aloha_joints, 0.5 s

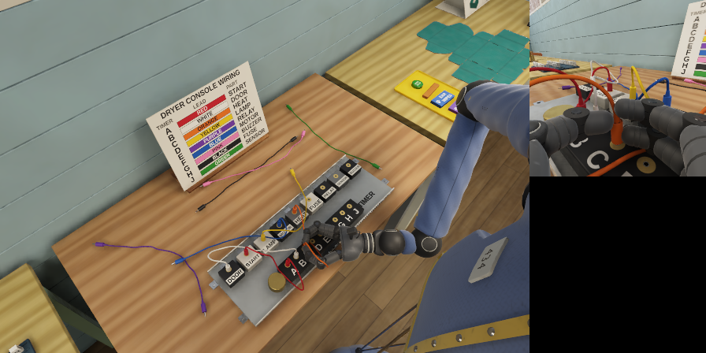R joints 19 59 -106 115 68 4 130, 454 -212 62, 88 48 -7, 47 -88 -9, 3, tips 0 -16 158, 15 6 160, -15 14 160. Torso joints 895. Base. Camera 307 243 1031, 31 -52 -80, -87 -49 -2
[0.326, 1.031, -1.853, 2.008, 1.193, 0.078, 2.263, 0.02, 0.000, -0.016, 0.158, 0.015, 0.006, 0.160, -0.015, 0.014, 0.160, 0.895, 0.000, 0.000, 0.000]

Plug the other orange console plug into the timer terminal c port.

[0.322, 1.026, -1.851, 1.994, 1.192, 0.082, 2.273, 0.00, 0.000, -0.003, 0.152, 0.015, -0.004, 0.154, -0.015, 0.003, 0.155, 0.894, 0.000, 0.000, 0.000]
